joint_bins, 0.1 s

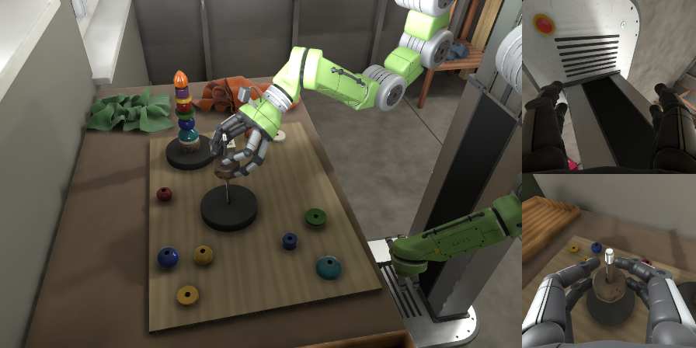R joints -27 -22 73 72 22 -80 113, 591 62 969, 74 37 -57, 45 -89 0, 18, tips 18 -19 144, 18 15 142, -18 32 146, -18 -32 147. L joints -10 -46 29 72 58 -88 108, 88 67 508, -33 -46 -82, 4 -88 48, 126, tips 18 74 147, 18 -74 147, -18 -74 147, -18 74 147. Torso joints 622. Base. Camera 624 698 1489, -13 -74 -66, -99 17 0

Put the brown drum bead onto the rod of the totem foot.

128 127 120 127 124 141 124 36 128 128 128 128 128 128 128 128 128 128 128 128 128 128 128 128 128 128 128 255 128 128 128 128 128 128 128 128 128 128 128 128 128 128 128 128
